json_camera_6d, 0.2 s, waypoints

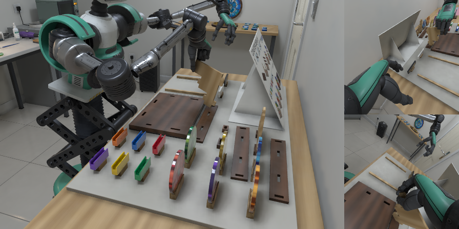R 86 -182 1085, -3 88 47, 32 -43 84, 0, tips 15 37 123, 24 52 125, 6 53 124, -10 43 56, -22 42 51. L 243 -370 1392, -32 92 22, -59 -38 71, 83, tips 15 3 124, 24 -93 126, 6 -97 125, -10 -40 66, -22 -39 60. Base. Camera 501, 1 -89 -46
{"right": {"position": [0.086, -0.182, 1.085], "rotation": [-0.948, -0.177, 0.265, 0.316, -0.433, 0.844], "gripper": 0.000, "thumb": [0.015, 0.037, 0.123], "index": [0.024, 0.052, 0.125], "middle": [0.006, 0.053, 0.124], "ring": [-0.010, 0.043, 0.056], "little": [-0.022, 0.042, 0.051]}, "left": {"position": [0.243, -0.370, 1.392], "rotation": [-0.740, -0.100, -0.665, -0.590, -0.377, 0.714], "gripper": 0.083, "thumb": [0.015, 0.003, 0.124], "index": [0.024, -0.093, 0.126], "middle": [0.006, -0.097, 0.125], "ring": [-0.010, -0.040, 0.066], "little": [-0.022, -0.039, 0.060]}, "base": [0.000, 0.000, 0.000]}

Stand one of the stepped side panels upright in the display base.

{"right": {"position": [0.086, -0.180, 1.085], "rotation": [-0.947, -0.180, 0.265, 0.318, -0.435, 0.842], "gripper": 0.000, "thumb": [0.015, 0.053, 0.117], "index": [0.022, 0.044, 0.122], "middle": [0.005, 0.046, 0.121], "ring": [-0.010, 0.043, 0.056], "little": [-0.021, 0.041, 0.051]}, "left": {"position": [0.242, -0.351, 1.345], "rotation": [-0.809, -0.123, -0.575, -0.496, -0.382, 0.780], "gripper": 0.063, "thumb": [0.015, -0.009, 0.124], "index": [0.024, -0.082, 0.126], "middle": [0.006, -0.085, 0.125], "ring": [-0.010, -0.040, 0.066], "little": [-0.021, -0.039, 0.059]}, "base": [0.000, 0.000, 0.000]}
